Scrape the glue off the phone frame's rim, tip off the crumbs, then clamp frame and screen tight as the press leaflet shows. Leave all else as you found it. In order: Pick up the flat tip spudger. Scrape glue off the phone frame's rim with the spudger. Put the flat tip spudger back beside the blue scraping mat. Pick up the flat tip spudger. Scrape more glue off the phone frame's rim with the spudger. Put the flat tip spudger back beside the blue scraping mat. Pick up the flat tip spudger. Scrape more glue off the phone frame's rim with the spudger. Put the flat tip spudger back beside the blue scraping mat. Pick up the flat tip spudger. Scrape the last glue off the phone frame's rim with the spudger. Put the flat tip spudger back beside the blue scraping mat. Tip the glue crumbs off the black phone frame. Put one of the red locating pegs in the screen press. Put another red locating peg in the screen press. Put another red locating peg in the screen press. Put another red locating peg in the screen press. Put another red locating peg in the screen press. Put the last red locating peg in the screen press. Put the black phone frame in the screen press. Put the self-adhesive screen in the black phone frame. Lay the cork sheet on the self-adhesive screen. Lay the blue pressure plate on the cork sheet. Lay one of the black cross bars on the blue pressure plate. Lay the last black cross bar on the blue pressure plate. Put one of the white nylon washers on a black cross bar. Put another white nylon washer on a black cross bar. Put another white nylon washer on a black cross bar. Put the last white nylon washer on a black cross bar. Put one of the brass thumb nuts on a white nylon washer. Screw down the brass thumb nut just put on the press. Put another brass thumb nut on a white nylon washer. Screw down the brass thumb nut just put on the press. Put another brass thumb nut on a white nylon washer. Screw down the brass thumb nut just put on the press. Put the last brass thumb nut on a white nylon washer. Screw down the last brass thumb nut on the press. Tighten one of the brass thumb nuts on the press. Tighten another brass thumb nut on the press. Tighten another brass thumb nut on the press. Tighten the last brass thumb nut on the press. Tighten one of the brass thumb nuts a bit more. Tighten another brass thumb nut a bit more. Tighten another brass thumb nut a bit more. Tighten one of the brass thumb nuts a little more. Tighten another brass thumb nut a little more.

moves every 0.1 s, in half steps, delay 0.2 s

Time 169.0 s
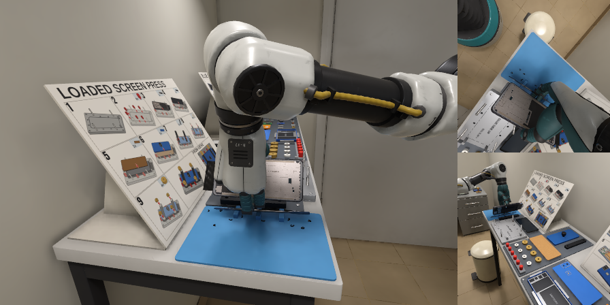C518 R510546348517555582485584447070t515505624i524589625m507590625r490542556l478541551e579511324

hold
hold
hold
hold
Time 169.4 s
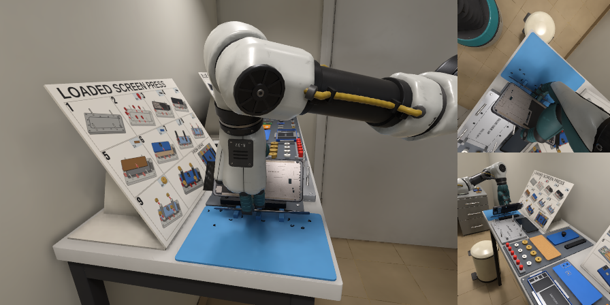C518 R510546348517555582485584447070t515505624i524589625m507590625r490542556l478541551e579511324

hold
Rt502519499r500501500
hold
hold
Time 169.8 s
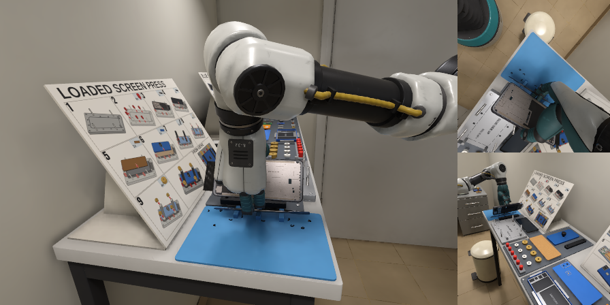C518 R510546348517555582485583447070t515505624i524589625m507590625r490542556l478541551e579511324

hold
hold
hold
hold
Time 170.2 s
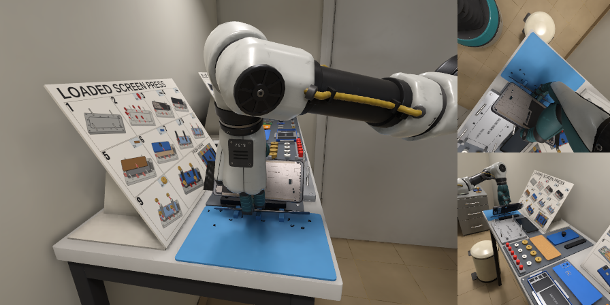C518 R510546348517555582485584447070t516505624i524589625m507590625r490543556l478541551e579511324

R504496504491500502500
R505496509479500506500
R507498513469500507500
R508498512464500508500
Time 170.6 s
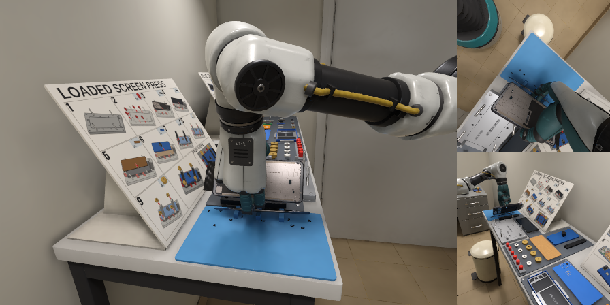C518 R510546348516559579484581444070t516505624i524589625m507590625r490543556l478541551e579512325

R507498502461500508500
R505498487461498508500
R504500472461498508500t500518499
R502500460461500511500
